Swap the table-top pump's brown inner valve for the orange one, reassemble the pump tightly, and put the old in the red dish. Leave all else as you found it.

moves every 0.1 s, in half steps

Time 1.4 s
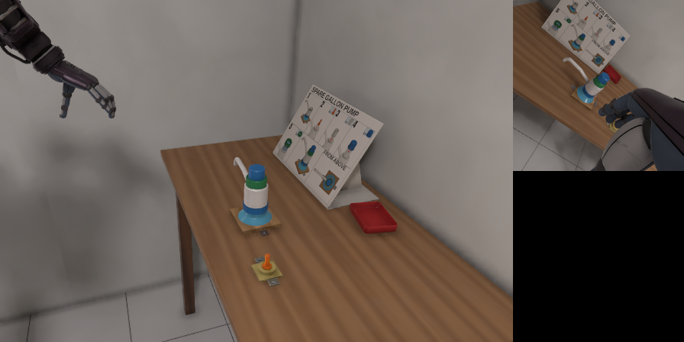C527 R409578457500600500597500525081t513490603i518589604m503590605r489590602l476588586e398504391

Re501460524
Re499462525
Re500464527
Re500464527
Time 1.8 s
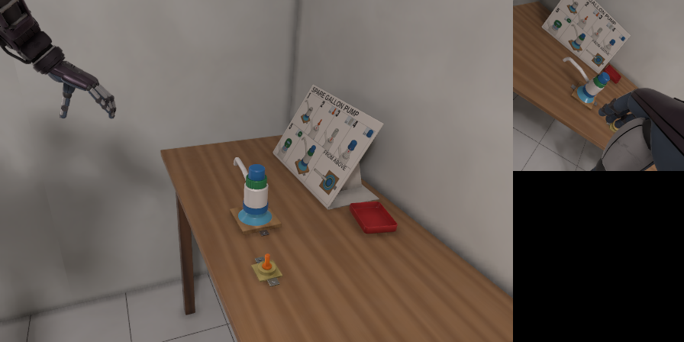C527 R409578457500600500597500525081t513490603i518589604m503590605r489590602l476588586e398496395

Re500464529
Re501464531
Re501468531
Re500472527
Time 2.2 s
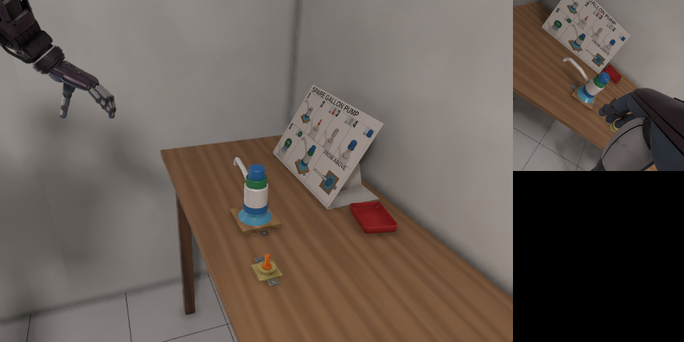C527 R409578457500600500597500525081t513490603i518589604m503590605r489590602l476588586e398489401

Re498478521
R500498500e500482516
Re501486512
hold
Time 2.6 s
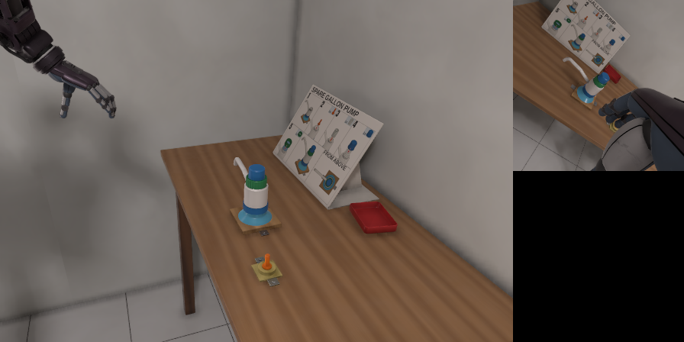C527 R409578457500600500597500525081t513490603i518589604m503590605r489590602l476588586e398486405

hold
hold
hold
hold
R498490500e498488502
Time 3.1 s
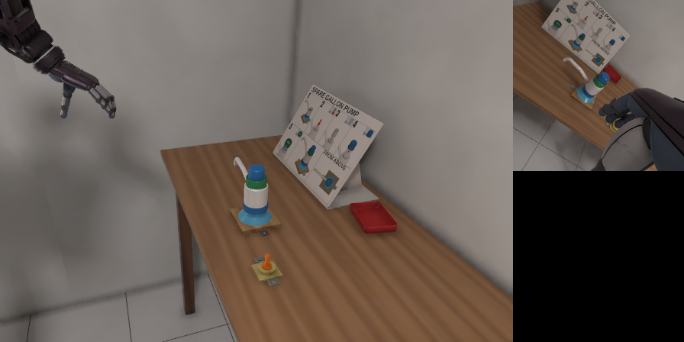C527 R409578457500600500597500525081t513490603i518589604m503590605r489590602l476588586e398485405

R498476500e499474504
R498458502e500458502
R500450502e502452498
R500450500e502452498
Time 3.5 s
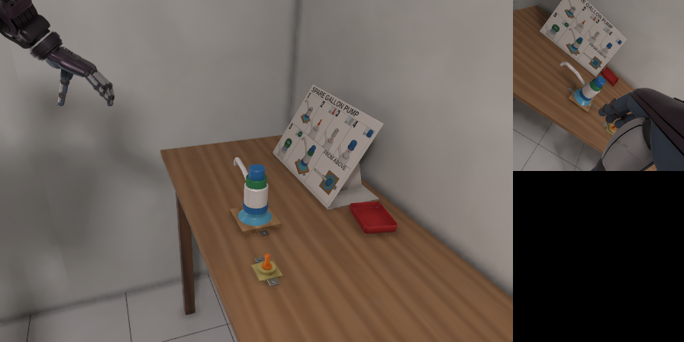C527 R409570457500600500597500525081t513490603i518589604m503590605r489590602l476588586e398479405

R500462500e500458502
R498480500e499476504
hold
hold
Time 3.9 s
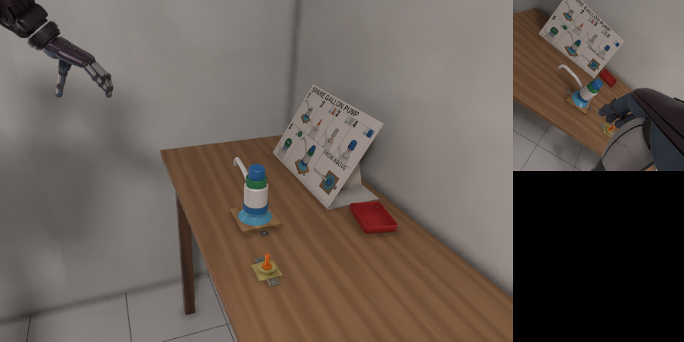C527 R409566457500600500597500525081t513490603i518589604m503590605r489590602l476588586e398473406

R500498500
hold
hold
B502500501
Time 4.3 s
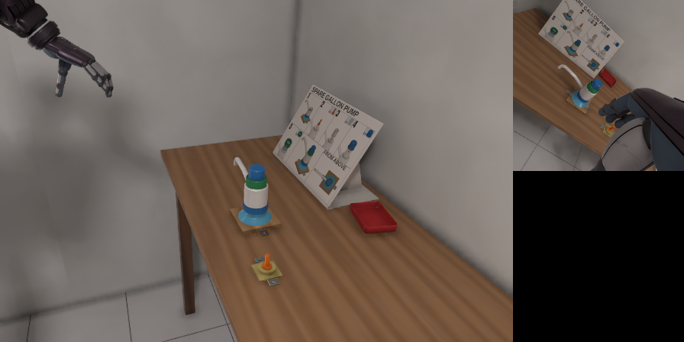C527 R409566457500600500597500525081t513490603i518589604m503590605r489590602l476588586e398473406

B508499505
B518498511
B530498518
B540498524
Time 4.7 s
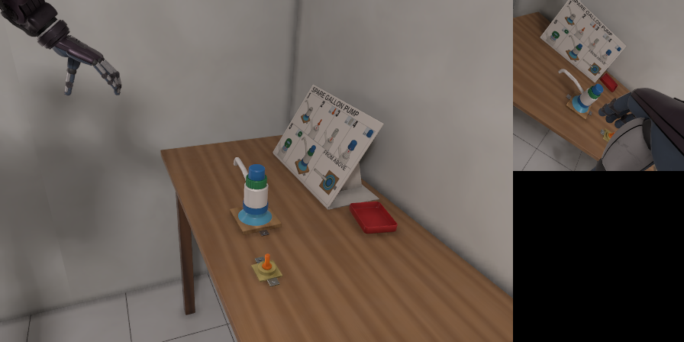C527 R415566460500600500596499529081t513490603i518589604m503590605r489590602l476588586e404473408

B549497530
B556496533
B562496537
B567497540
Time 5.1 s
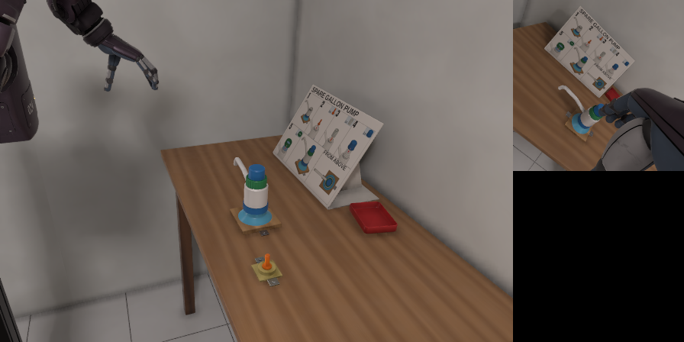C527 R433566472500600500593500538081t513490603i518589604m503590605r489590602l476588586e426473418

B569497542
B569497542
B568496541
B565496539
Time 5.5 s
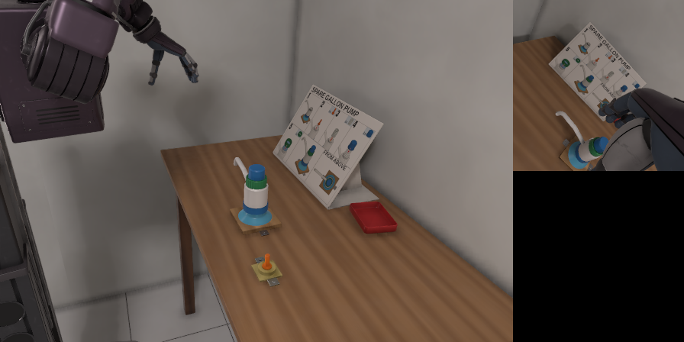C527 R453566489500600500587500549081t513490603i518589604m503590605r489590602l476588586e451473435

B561496536
B555497533
B546497528
B538498524
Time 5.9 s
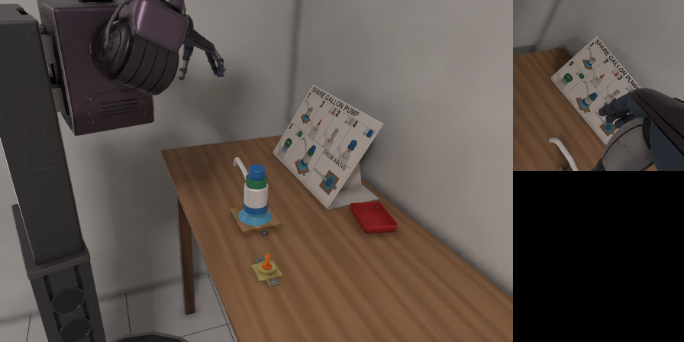C527 R466566504500600500583500556081t513490603i518589604m503590605r489590602l476588586e471473450

B528498517
B518499511
hold
hold
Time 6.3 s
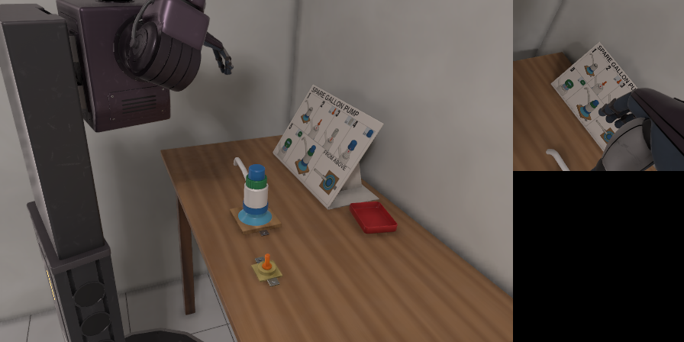C527 R470566508500600500581500559081t513490603i518589604m503590605r489590602l476588586e477473456

hold
hold
hold
hold
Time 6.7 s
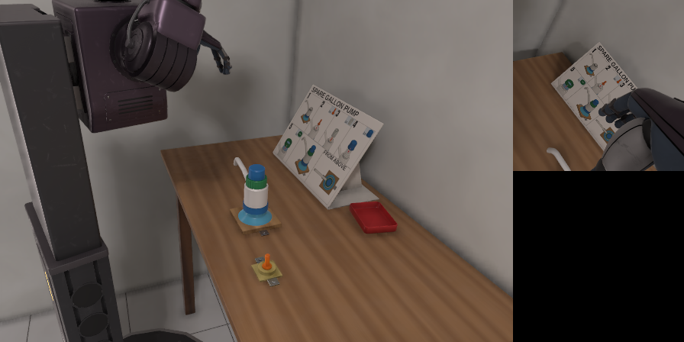C527 R469566508500600500581500558081t513490603i518589604m503590605r489590602l476588586e477473456

R500502500500502502500
R492506493501510514500
R481514486501526534500e530504496
R471522480503544559500e547510492
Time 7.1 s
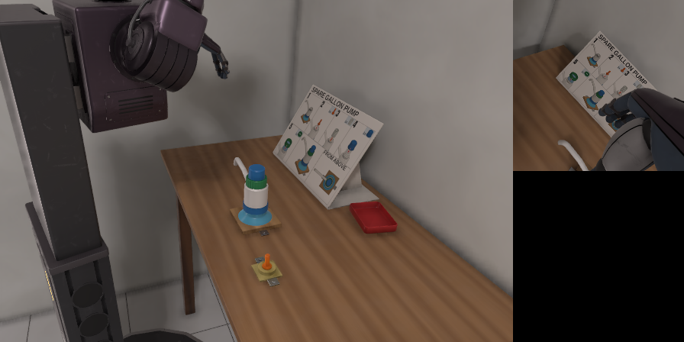C527 R466568506486599502586511549081t513490603i518589604m503590605r489590602l476588586e480474456

R458524476502566582500e567516489
R448518479498590603500e589526485
R444506486494614620500e606538479
R449490499484634633500e617552472
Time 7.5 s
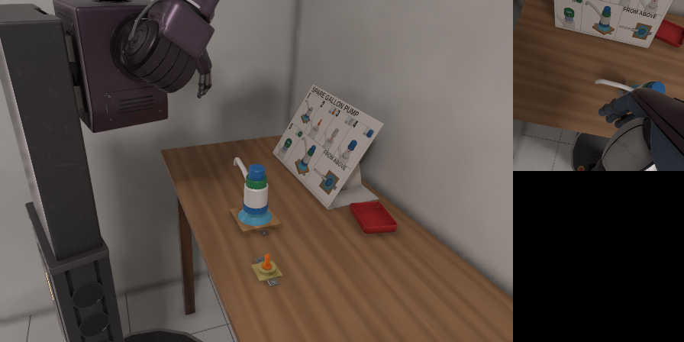C527 R455570504433568531570571495081t513490603i518589604m503590605r489590602l476588586e495478452

R467474516472654643500
R499466535457670651500
R543472546444680656500
R588494544432682656500
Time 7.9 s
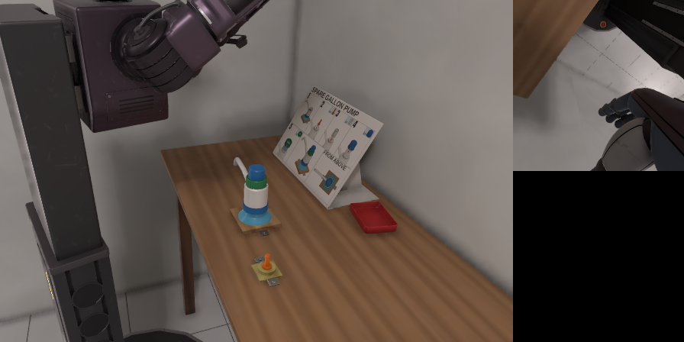C527 R458563512464524590446573459081t513490603i518589604m503590605r489590602l476588586e518492444

R625526530426682656500
R646564505421680653500e583618420
R649600471423672642500e564612418
R636624437425664627500e547600418
